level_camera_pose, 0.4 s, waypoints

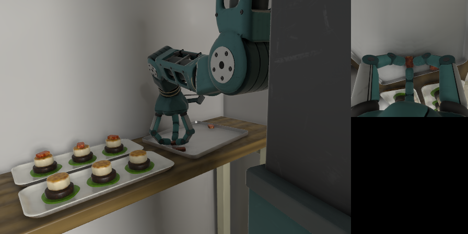R -18 249 694, 0 100 0, -14 0 -99, 20, tips 0 -19 136, 15 9 137, -15 9 136. Base. Camera 255, -1 24 97, 100 5 0
R496562424500600500486500401020t500500500i500500500m500500500 B500500500

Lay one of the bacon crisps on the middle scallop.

R496560424500600500486500401016t500502499i497498498m501499499
